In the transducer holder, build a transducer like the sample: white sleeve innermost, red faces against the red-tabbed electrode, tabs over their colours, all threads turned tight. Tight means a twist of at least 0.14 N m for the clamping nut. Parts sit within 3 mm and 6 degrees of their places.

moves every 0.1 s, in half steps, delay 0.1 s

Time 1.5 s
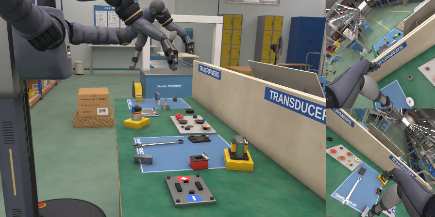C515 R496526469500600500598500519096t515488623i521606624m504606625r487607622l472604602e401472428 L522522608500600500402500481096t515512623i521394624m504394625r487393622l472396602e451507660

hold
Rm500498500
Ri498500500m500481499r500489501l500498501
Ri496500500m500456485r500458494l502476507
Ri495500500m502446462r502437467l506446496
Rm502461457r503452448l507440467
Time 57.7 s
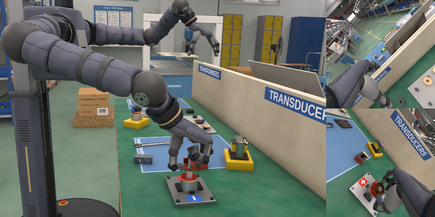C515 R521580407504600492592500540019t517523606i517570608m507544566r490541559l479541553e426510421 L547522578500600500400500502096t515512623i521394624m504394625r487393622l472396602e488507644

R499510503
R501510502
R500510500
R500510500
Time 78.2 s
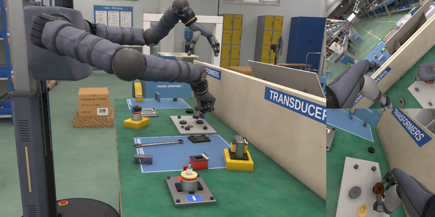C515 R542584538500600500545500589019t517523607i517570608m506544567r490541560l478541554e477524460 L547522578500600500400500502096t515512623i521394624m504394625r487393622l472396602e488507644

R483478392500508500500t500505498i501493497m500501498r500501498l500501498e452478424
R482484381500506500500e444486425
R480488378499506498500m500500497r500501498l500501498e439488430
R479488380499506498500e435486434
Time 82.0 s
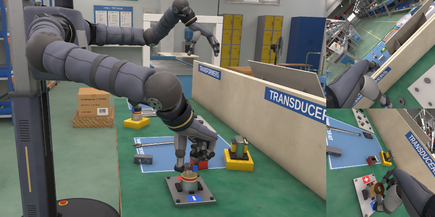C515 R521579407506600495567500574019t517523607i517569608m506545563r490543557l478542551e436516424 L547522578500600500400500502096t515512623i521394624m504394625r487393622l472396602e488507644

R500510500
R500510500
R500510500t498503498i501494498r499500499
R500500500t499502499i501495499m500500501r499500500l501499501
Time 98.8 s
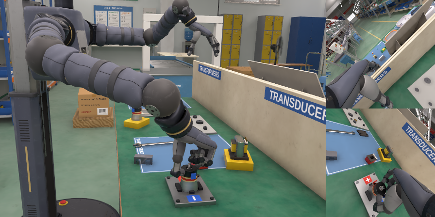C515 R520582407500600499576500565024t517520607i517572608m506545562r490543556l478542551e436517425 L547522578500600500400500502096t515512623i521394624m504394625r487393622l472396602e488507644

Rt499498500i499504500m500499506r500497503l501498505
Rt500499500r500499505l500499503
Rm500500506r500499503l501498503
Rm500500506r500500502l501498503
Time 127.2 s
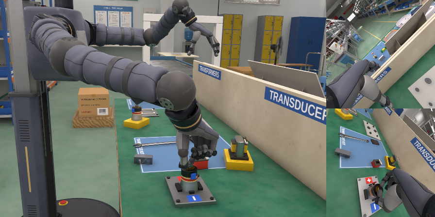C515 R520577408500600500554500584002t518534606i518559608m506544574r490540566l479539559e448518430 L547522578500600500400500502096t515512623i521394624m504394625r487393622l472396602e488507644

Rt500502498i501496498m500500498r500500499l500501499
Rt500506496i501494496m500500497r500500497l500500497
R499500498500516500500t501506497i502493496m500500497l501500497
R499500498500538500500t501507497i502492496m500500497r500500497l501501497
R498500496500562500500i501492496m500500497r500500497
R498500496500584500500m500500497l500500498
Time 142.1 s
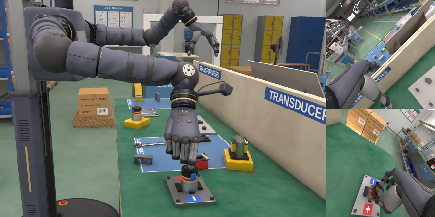C515 R519577407501600500474500403002t518534606i519558608m506545562r490542556l478542551e445517428 L547522578500600500400500502096t515512623i521394624m504394625r487393622l472396602e488507644

R499502503501578502500
R499502503501552502500e545506531
R500502500500524500500
hold
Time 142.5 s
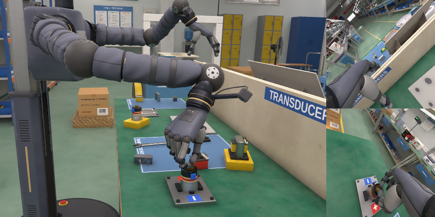C515 R519577408500600500437500422002t518534606i519558608m506545562r490542556l478542551e455519435 L547522578500600500400500502096t515512623i521394624m504394625r487393622l472396602e488507644

hold
hold
Rt501506498i500494497r500501500
R499502498500494500500t501502499i500498499
R499502498500474500500t500499500i500501500r500499500
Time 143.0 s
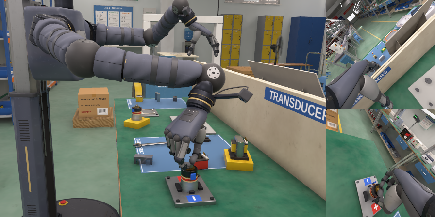C515 R519577408500600500438500422002t517534606i519558608m506545562r490543556l478542551e455519434 L547522578500600500400500502096t515512623i521394624m504394625r487393622l472396602e488507644

R498502496500452500500t500498500i500502500r500499500
R500500496500426500500t500497500i500503500
R500500496500404500500e424478456
R499500498500396500500
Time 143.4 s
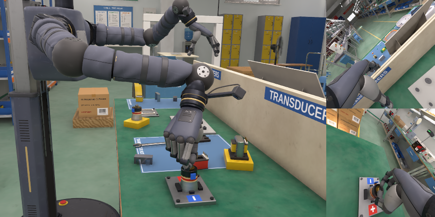C515 R519578407500600500478500402006t518531606i519560608m506545562r490542556l478542551e442516427 L547522578500600500400500502096t515512623i521394624m504394625r487393622l472396602e488507644

R500500500500394500500
R500500500500394500500
R502500499502396499500
R503498501502406499500t500501500i500501500m500499503r500499502l500499502
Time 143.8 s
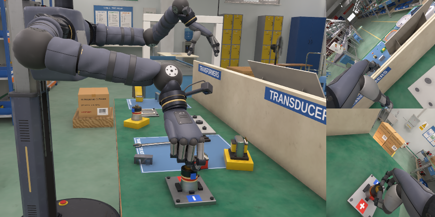C515 R519578407499600500554500416007t518531606i519561608m506545562r490542556l478542551e425511421 L547522578500600500400500502096t515512623i521394624m504394625r487393622l472396602e488507644

R503498501502416499500i499501500m500498507r500499504l500499503
R503498501502422499500m500498507l501498506
R504498500501430497500m500500506r500499506l500499504
R502498499501436497500m500501505l500500503
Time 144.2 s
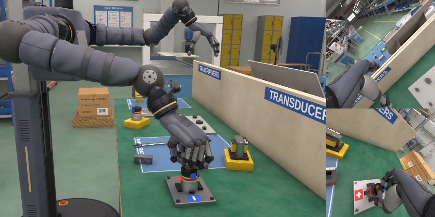C515 R520578407499600500594501465006t518532606i518562608m506543569r490541560l478540555e420509420 L547522578500600500400500502096t515512623i521394624m504394625r487393622l472396602e488507644

R502498499500438500500r500500504l500500502
R502498499500436500500
R501500502500434500500m500500501r500500502
R502500504499434498500l500500501e535512507
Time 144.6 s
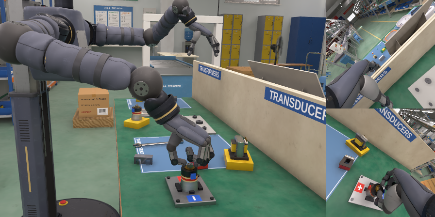C515 R520578406499600500599501512006t518532606i518562608m507544573r490540565l478540558e423511420 L547522578500600500400500502096t515512623i521394624m504394625r487393622l472396602e488507644

R502500504500426500500
R503498501500412500500l501499501
R502500504502414499500
R502500504500428500500
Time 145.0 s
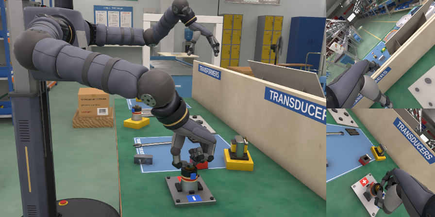C515 R521578407500600500575500566006t518532606i518562608m507544574r490540566l479539559e439517426 L547522578500600500400500502096t515512623i521394624m504394625r487393622l472396602e488507644

R499500503498452501500
R498500501500478500500
hold
hold
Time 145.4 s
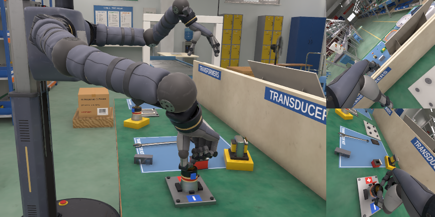C515 R521578408500600501553499585006t518532606i518562608m507544574r490540566l479539559e450518431 L547522578500600500400500502096t515512623i521394624m504394625r487393622l472396602e488507644

hold
R500500500498500501500
hold
hold
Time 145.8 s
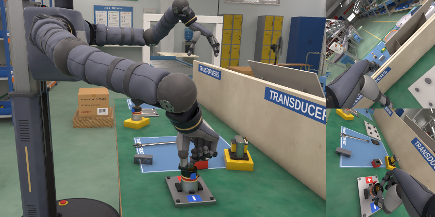C515 R521578407500600500553500585006t518532606i518562608m507544574r490540566l479539559e450518431 L547522578500600500400500502096t515512623i521394624m504394625r487393622l472396602e488507644

Rt500505501i501495500
hold
Ri500495500
Rt500498499i500498499
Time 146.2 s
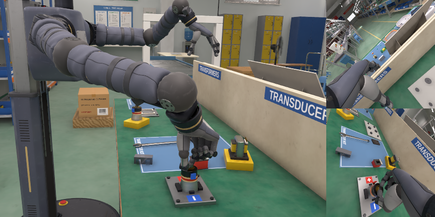C515 R521578407500600500553500585002t518535607i518559609m507544574r490540566l479539559e450518431 L547522578500600500400500502096t515512623i521394624m504394625r487393622l472396602e488507644

Rt500502497i500496497m500500499r500501498l500500499
Rt500505496i501493496m500500497r500500497l500500497
R499500498500514500500t500507497i501493496l501500497
R499500498500536500500t501507497i502492496m500500497r500500497
R498500496500562500500m500500497r500500497l501501498e411480458
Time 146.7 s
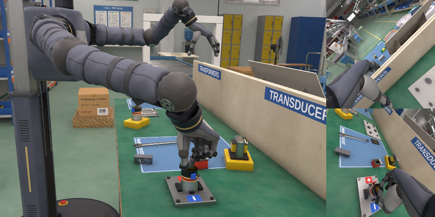C515 R521578407500600500560501580002t518534606i518558608m507544571r491540563l479539556e443518427 L547522578500600500400500502096t515512623i521394624m504394625r487393622l472396602e488507644

R498500496500586500500m500500497r500500497l500500498
R496500497502592499500m500500497r500500497l500500498
R497500499501580497500m500500497r500500497l500500498
R497502499499570498500
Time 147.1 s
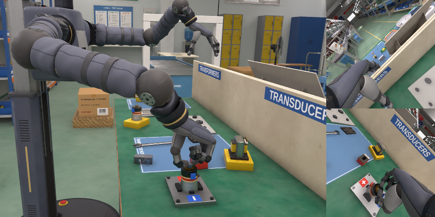C515 R520578407499600500595501532001t518534606i519558608m507544567r491540560l479539554e425511421 L547522578500600500400500502096t515512623i521394624m504394625r487393622l472396602e488507644

R497500499500566500500m500500497r499501498l500501498
R497500499502564499500
R498500501502562499500
R497500499500562500500m500501498r500501499l500501499
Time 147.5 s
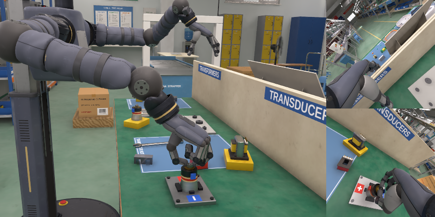C515 R520578407500600500599500483001t518535606i519558608m507544564r490541558l479540552e420509420 L547522578500600500400500502096t515512623i521394624m504394625r487393622l472396602e488507644

R498502501500568500500
R500500500500574500500
R500500500500580500500r500501499l500501500
R499500498500592500500
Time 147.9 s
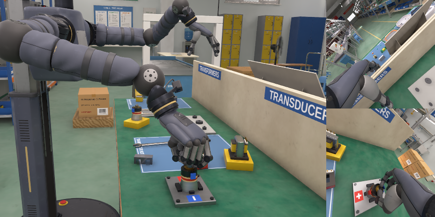C515 R520578407500600501576501436002t518534606i519558608m507545562r490541557l478541551e423510420 L547522578500600500400500502096t515512623i521394624m504394625r487393622l472396602e488507644

R497500499500602500500
R500500500498606501500
R500500500498606501500
R499502503500606500500e593518540
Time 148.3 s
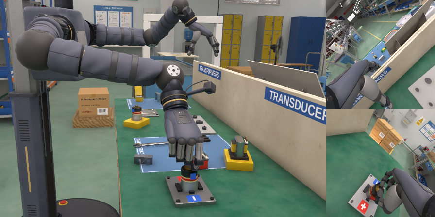C515 R519578407500600500510500401002t518534606i519558608m507545562r490542556l478542551e439517425 L547522578500600500400500502096t515512623i521394624m504394625r487393622l472396602e488507644

R499502503501602502500
R501502502501584502500
R499502503501560502500
R498502501500532500500
